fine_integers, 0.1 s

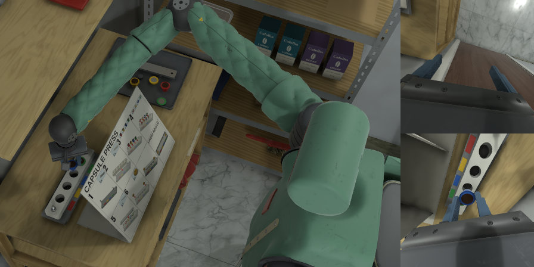R 780 -161 117, 0 0 -100, 83 56 0, 36. L 888 232 208, 0 0 -100, 0 100 0, 110. Base. Camera 287 568 1635, 7 -54 -84, -96 -27 10
77967,-16139,11667,14721,27729,8,3568,88755,23215,20816,-3,-31395,-22,11000,0,0,0

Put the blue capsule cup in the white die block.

78005,-16105,9794,14602,27798,2,3348,88729,23226,20842,-4,-31394,-34,11000,14,-7,1
